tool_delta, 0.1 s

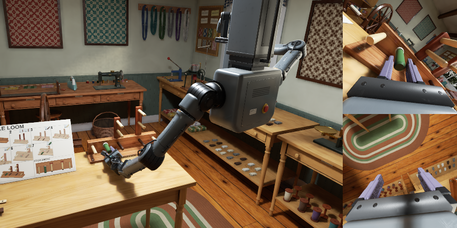R 515 406 1840, -13 99 7, -25 -10 96, 94. L -336 766 1461, -45 0 89, 72 -58 37, 35. Base. Camera 836, 2 33 95, 100 -6 0

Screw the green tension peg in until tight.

R500500500 L501499500500501449493 B500500500
